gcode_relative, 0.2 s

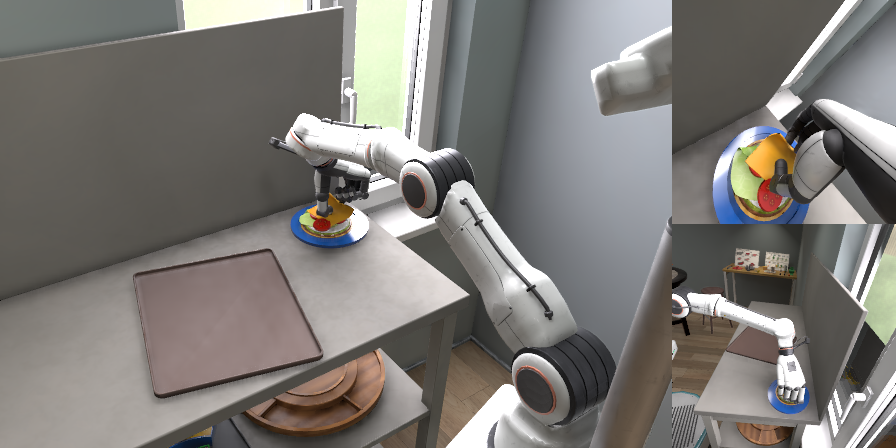R 784 -321 36, 0 0 -100, 8 -100 0, 15, tips 24 40 155, 24 93 157, 9 61 104, -14 57 93, -30 56 84. Camera -138 759 907, 55 -64 -54, -75 -66 2

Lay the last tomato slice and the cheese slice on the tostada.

G91 G1 X0.1 Y-2.7 Z1.5 A0.0 B0.0 C0.0 S16.6
M100 (thumb) -0.8 -2.4 0.3
M100 (index) -0.5 3.1 0.1
